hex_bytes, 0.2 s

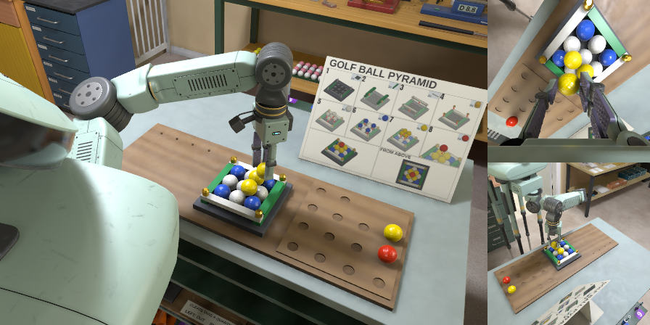R 72 558 659, 0 100 0, -29 0 96, 38. Base. Camera 703, 3 64 77, 100 -4 0

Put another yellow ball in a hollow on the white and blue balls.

9E291D83B80E7F5899FFF800800800
